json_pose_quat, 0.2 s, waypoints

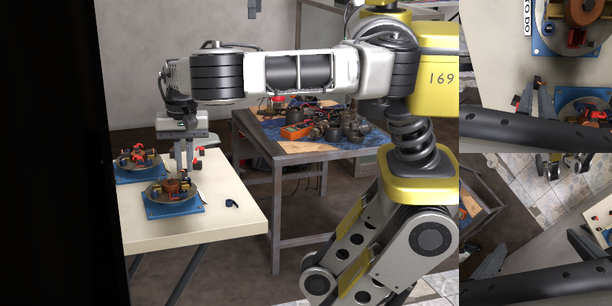R 345 -313 306, 0 0 -100, 0 100 0, 110. L 449 100 30, 0 0 -100, 97 23 0, 11. Base. Camera 168 1118 511, 16 -90 -40, -99 -17 -1
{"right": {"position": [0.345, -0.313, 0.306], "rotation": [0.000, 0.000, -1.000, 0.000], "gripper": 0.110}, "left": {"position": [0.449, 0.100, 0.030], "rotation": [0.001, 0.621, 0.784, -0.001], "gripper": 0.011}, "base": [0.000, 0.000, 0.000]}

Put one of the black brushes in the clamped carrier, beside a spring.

{"left": {"position": [0.449, 0.102, 0.042], "rotation": [0.001, 0.610, 0.792, -0.001], "gripper": 0.000}}
